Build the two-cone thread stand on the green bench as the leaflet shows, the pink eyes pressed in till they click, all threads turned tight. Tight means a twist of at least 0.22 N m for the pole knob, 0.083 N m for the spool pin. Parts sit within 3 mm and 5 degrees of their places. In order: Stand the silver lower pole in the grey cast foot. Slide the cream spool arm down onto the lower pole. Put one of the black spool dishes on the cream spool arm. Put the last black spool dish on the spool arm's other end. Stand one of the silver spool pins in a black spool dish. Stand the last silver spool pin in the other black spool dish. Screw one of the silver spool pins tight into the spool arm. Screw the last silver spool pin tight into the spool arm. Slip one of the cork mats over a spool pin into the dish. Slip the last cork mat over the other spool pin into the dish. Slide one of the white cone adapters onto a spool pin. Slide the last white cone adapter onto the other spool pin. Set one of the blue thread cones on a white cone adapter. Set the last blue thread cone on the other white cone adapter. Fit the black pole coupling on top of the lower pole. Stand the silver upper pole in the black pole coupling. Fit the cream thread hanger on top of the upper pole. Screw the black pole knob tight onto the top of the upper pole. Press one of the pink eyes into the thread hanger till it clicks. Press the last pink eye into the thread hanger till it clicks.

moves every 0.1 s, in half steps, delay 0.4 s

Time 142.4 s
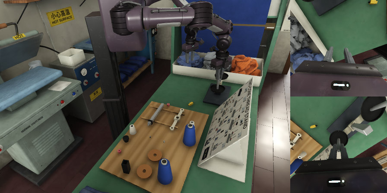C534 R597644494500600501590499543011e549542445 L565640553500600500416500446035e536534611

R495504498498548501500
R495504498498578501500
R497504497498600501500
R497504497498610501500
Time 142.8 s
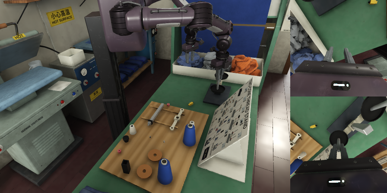C534 R597644494500600501590499543011e549542445 L565640553500600500416500446035e536534611

R495506498498614501500e496520508
R495506498498614501500
R495504498499612503500e498508511
R495504498501612502500e502500512
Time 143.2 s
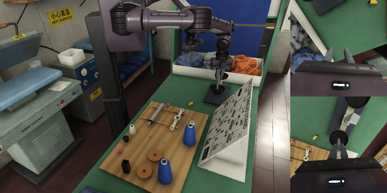C534 R597644494500600501600500501011e549546444 L565640553500600500416500446035e536534611

R495504498498612501500
R495504498498612501500e500508513
R497504497501612502500e502500512
R497504497501614502500e502502512
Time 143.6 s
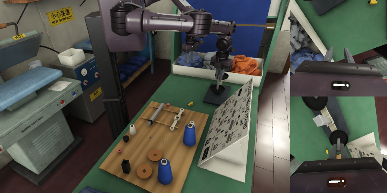C534 R597644494500600501559501419011e548549443 L565640553500600500416500446035e536534611

R497502497499614503500e501504515
R496502499498612501500e500502513
R496502499498612501500
R495502498500614500500e500506506
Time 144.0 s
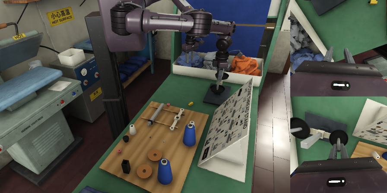C534 R597644494500600501489501401011e548549443 L565640553500600500416500446035e536534611

R497502497500614500500e498498507
R497502497500612500500e502502512
R497502497500612500500e502504510
R497502497500612500500e502504510
